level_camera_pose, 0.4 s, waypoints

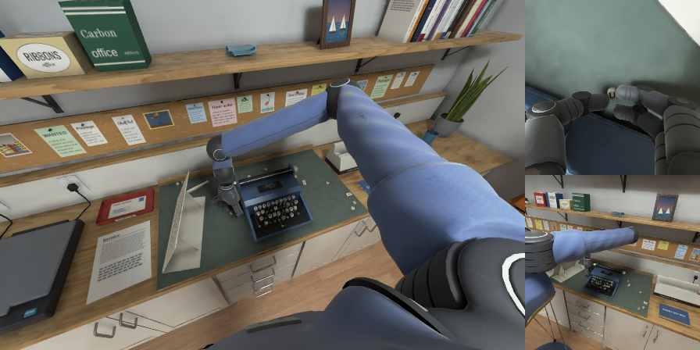R -146 747 498, 0 100 -1, -68 0 73, 7, tips 0 -16 158, 15 14 160, -15 13 159. Base. Head -20 45. Camera 798, 0 71 70, 100 0 0
R464687374500600499432500573007t500500500i500500500m500500500 B500500500 E500500

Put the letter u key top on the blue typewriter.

R463683375500600500431500572004t500501500i500497499m500499500
